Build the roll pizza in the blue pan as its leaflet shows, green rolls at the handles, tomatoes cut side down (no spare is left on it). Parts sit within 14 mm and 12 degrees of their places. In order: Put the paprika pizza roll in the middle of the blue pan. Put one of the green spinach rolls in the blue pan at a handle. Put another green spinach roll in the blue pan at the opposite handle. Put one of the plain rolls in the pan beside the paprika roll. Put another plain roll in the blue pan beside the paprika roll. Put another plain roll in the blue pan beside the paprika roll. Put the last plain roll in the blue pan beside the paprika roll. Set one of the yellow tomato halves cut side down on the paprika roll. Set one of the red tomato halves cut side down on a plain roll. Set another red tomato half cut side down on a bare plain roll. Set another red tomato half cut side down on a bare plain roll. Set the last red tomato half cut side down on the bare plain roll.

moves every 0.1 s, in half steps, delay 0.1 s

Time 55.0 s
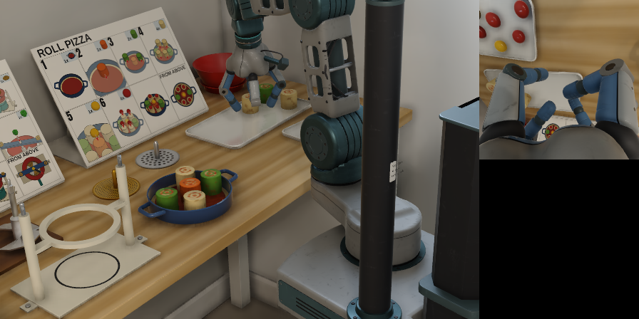C526 R502675683504598518400505493059t500461657i521500625m500539657r479500625e534596611

R541502606510512502500
R540504603508510502500
R542504604509510504500
R542506604509510504500
R541506601510510502500
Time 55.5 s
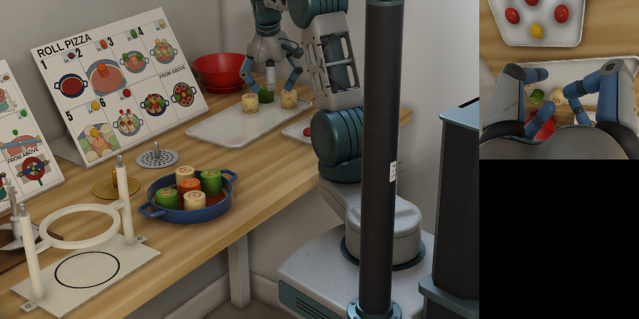C526 R514675712504597524400503503059t500461657i521500625m500539657r479500625e534602629

R537506590510510502500
R530506576507508503500
R520506556505506503500
R513506537
R505504518
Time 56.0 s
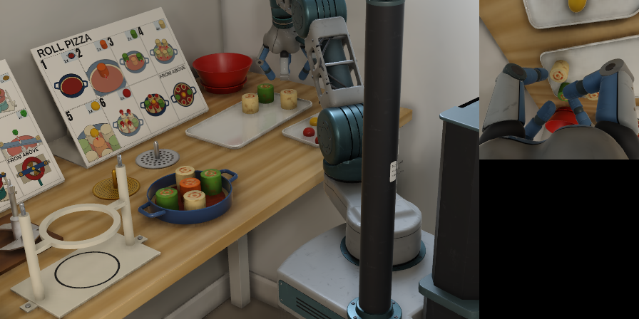C526 R523677734504596529401500512059t500461657i521500625m500539657r479500625e536612645

R502500505504500502500
hold
hold
R497514501
R497528501
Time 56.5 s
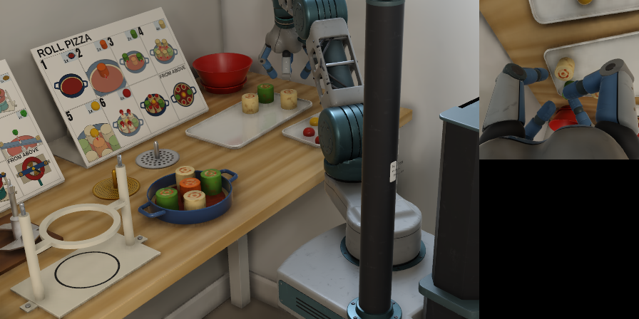C526 R524677736503595531401499512059t500461657i521500625m500539657r479500625e536613646

R498542499499500497500
R500548500
R498548499
R500538500
R502526501
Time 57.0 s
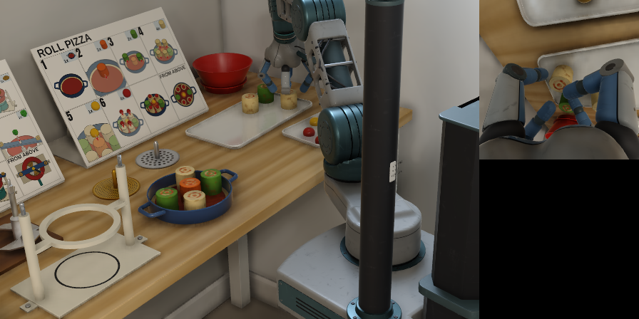C526 R524688736504595530401501512059t500461657i521500625m500539657r479500625e536614647

R500516500
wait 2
R500500500
hold
Rt500511500m500490500
Rt500513500m500490501
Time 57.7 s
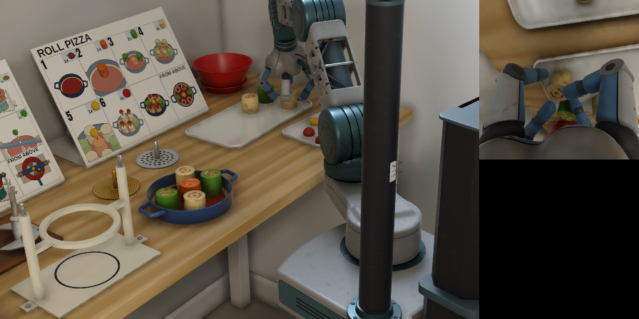C526 R524692736504595530401500512059t500461657i521500625m500539657r479500625e536615648

Rm500490500
Rm500494500
Rt500505500m500491498
Rt500506499m500487497
Rt500508498m500486496
Rt500508497m500484495
Rt500509495m500483493
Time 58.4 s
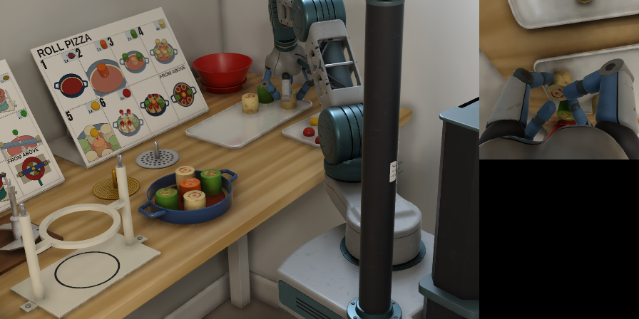C526 R524692736504595530401500512037t500473659i521500625m500529659r479500625e536615648

Rm500483493
hold
hold
R500486500
R500468500
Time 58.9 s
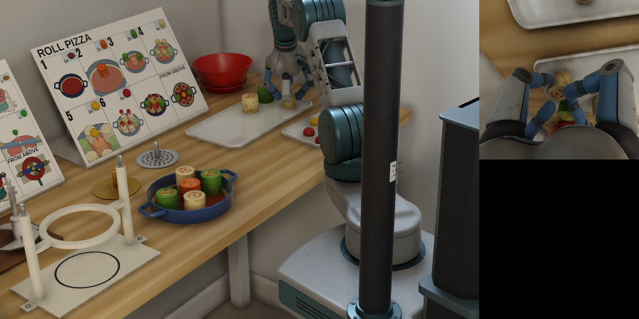C526 R524692736504595530401500512032t500474657i521500625m500526658r479500625e536615648

R499448497499504502500
R496434494498508504500
R483426474496518505500
R468430450492530507500
R455448428492534507500
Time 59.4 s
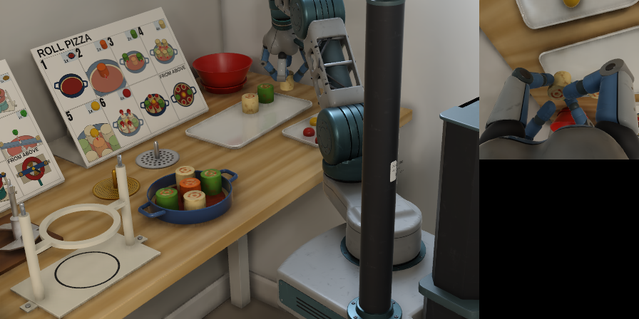C526 R522676732504596528403498522031t500475656i521500625m500525658r479500625e535612645

R449468416490534506500
R446484408490536506500
R446494408491536505500
R450500405491536505500
R450504405492534503500
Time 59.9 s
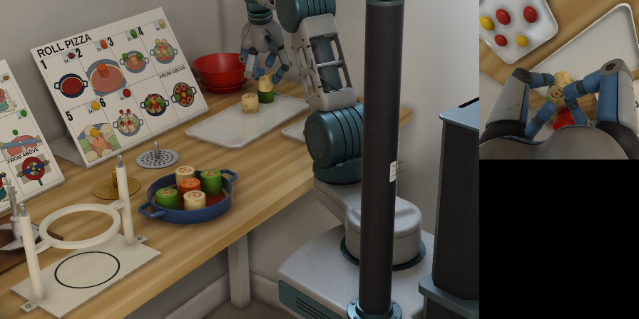C526 R507670709505598520415494553030t500475656i521500625m500524657r479500625e528604631

R452506404492534503500
R453506403490536502500
R458508403491536500500
R459508403494536499500
R463506401495534497500
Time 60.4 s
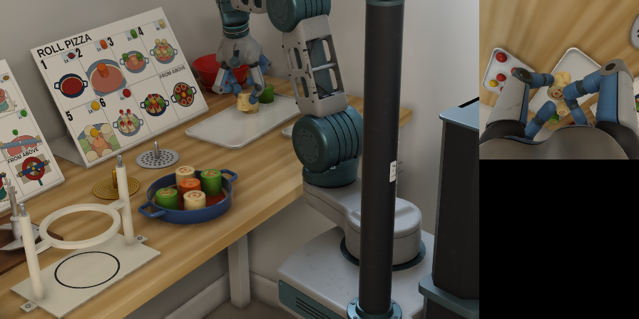C526 R495672683509599511438497578030t500475656i521500625m500524657r479500625e524598616

R470502400495534497500
R474502397495536497500
R476500396495536497500
R475500398495534496500
R475498399494534493500
